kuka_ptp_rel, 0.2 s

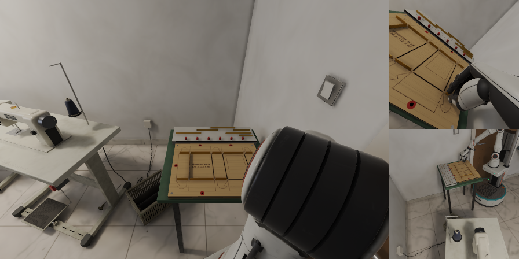R joints 63 -3 133 42 34 -90, 354 -354 842, 0 -1 -100, 92 -38 1, 0, tips 21 56 176, 34 74 178, 8 74 177, -14 61 80, -31 59 72. Torso joints 390. Base. Head -23 36. Camera 21 121 1473, 75 -32 -59, -39 -92 0

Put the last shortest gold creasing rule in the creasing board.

PTP_REL {A1 0.21, A2 0.75, A3 -0.12, A4 0.89, A5 0.08, A6 -0.98}
